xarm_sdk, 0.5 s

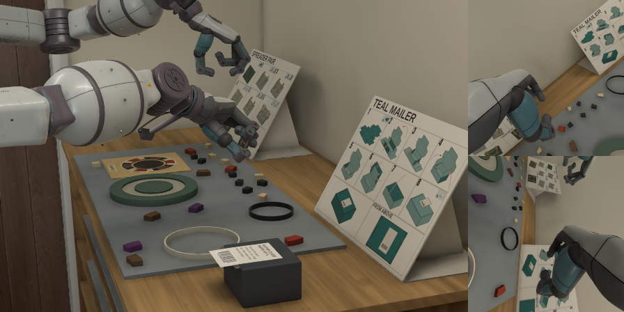R 825 -214 1085, 70 -17 -70, 38 91 16, 21, tips 24 30 133, 25 87 135, 8 55 93. L 804 212 1170, 0 0 -100, -100 0 0, 20, tips 24 -30 133, 25 -87 135, 8 -54 93. Base. Camera 610 -1756 1506, 11 96 -27, 99 -12 -2
right.set_servo_cartesian([824.7, -213.7, 1085.3, 167.1, 44.4, 147.9])
right.set_gripper_position(148)
right.move_thumb(24.4, 29.6, 133.4)
right.move_index(25.3, 86.7, 135.1)
right.move_middle(8.3, 54.5, 93.0)
left.set_servo_cartesian([804.5, 211.8, 1170.3, -180.0, 0.0, -90.0])
left.set_gripper_position(146)
left.move_thumb(24.1, -29.7, 133.3)
left.move_index(25.3, -86.6, 134.8)
left.move_middle(8.4, -54.4, 93.0)
base.move(0.0, 0.0, 0.0)

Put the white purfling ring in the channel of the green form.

right.set_servo_cartesian([795.4, -218.0, 1062.5, 172.5, 17.7, 136.5])
right.set_gripper_position(147)
right.move_thumb(24.3, 29.5, 133.4)
right.move_index(25.2, 87.0, 135.1)
right.move_middle(8.3, 54.5, 92.3)
left.set_servo_cartesian([804.4, 211.9, 1169.5, -180.0, 0.0, -90.0])
left.set_gripper_position(145)
left.move_thumb(24.0, -30.1, 132.4)
left.move_index(25.4, -86.3, 134.7)
left.move_middle(8.4, -54.4, 93.1)
